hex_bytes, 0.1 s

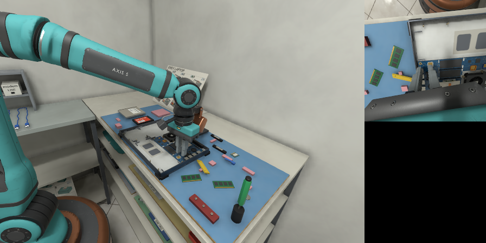R 16 366 508, -1 100 1, -75 -1 66, 16. Camera 431, 2 43 90, 100 -5 0

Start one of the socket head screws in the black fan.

8D96D87FF8067EE7A9DB5
